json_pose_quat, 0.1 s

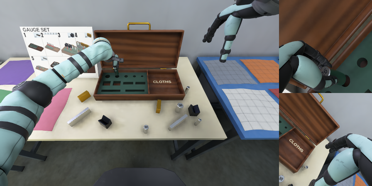R 423 -200 366, 0 0 -100, 100 0 0, 81, tips 13 -10 103, 18 89 104, 3 90 105. L 683 136 96, 1 1 -100, -100 8 -1, 17, tips 12 -22 104, 16 -51 105, 2 -53 105. Base. Head 0 43. Camera 146 -2 517, 63 0 -78, 0 -100 0
{"right": {"position": [0.423, -0.200, 0.366], "rotation": [0.002, -0.707, -0.707, 0.001], "gripper": 0.081, "thumb": [0.013, -0.010, 0.103], "index": [0.018, 0.089, 0.104], "middle": [0.003, 0.090, 0.105]}, "left": {"position": [0.683, 0.136, 0.096], "rotation": [0.005, -0.678, 0.735, -0.001], "gripper": 0.017, "thumb": [0.012, -0.022, 0.104], "index": [0.016, -0.051, 0.105], "middle": [0.002, -0.053, 0.105]}, "base": [0.000, 0.000, 0.000], "head": [-0.001, 0.751]}

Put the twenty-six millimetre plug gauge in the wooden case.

{"right": {"position": [0.423, -0.199, 0.367], "rotation": [0.001, -0.707, -0.707, 0.000]}, "left": {"position": [0.683, 0.137, 0.084], "rotation": [0.007, -0.679, 0.734, -0.004], "gripper": 0.002, "thumb": [0.015, -0.054, 0.090], "index": [0.017, -0.031, 0.096], "middle": [0.004, -0.040, 0.099]}}
